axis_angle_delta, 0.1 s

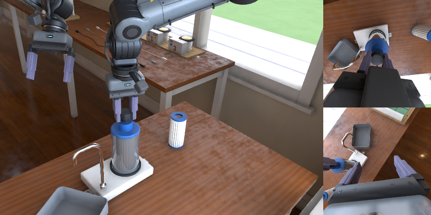R 336 -256 1099, 58 -2 -82, -4 -100 0, 94. L 383 -33 1022, 0 0 -100, -41 91 0, 34. Base. Camera 1053 74 1470, -85 -1 -53, -5 100 6

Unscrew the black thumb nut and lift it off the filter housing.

right position: 0.0 0.0 0.0
left position: 0.0 0.0 0.1; rotation: 0.00 0.00 1.00 25.0; gripper: 2.4
base: 0.0 0.0 0.0
